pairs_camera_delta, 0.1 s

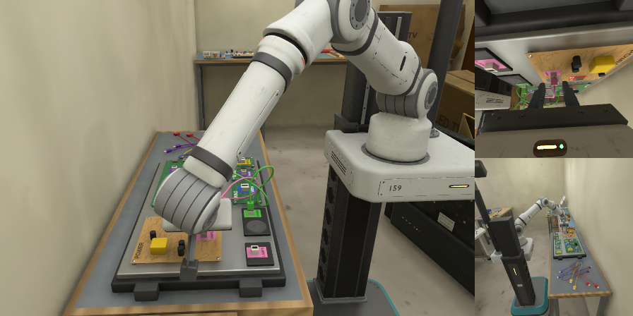R -66 126 665, 0 31 95, -100 3 -2, 34. Base. Camera 468, -1 -91 -41

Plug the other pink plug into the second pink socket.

position x=+0 y=-16 z=-19 rotation rx=+0.1 ry=+0.0 rz=+0.0 | base forward=+0 left=+0 turn_left=+0.0
